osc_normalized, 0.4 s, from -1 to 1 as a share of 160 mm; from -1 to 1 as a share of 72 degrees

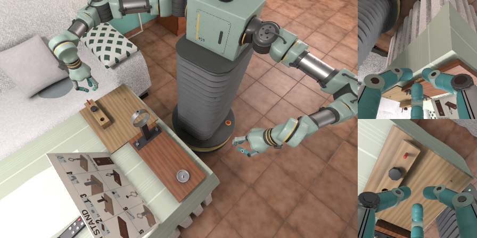R 575 -367 937, -1 1 -100, -99 14 1, 21, tips 0 -19 146, 16 9 146, -16 9 146. L 386 359 912, 12 -45 -88, 54 78 -33, 16, tips 0 16 147, 14 -8 146, -14 -8 146. Base. Camera 776 347 1656, -39 -31 -87, -61 79 -1

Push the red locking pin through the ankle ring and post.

[0.169, -0.119, -0.295, -0.004, 0.004, -0.017, 0.67, 0.000, 0.000, 0.000, 0.000, 0.000, 0.000, 0.000, 0.000, 0.000, 0.000, 0.000, 0.000, 0.000, 0.000, 0.000, 0.77, 0.000, 0.000, 0.000, 0.000, 0.000, 0.000, 0.000, 0.000, 0.000, 0.000, 0.000, 0.000]
